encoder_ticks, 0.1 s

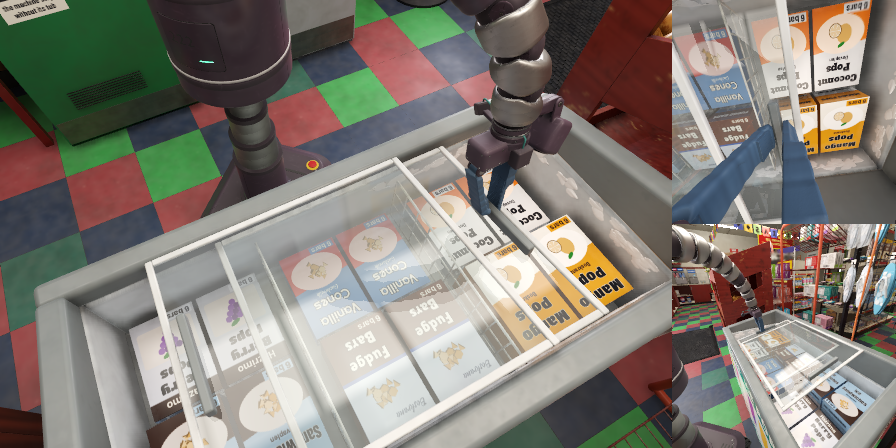R joints -56 29 -15 9 -11 15 49, 227 678 793, 16 16 -97, -71 71 0, 16. Torso joints 303. Camera 768 516 1540, -47 -15 -87, -30 95 0
1411,2380,1874,2155,1923,2219,2604,16,303

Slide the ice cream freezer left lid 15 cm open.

1385,2399,1874,2124,1894,2245,2631,10,303
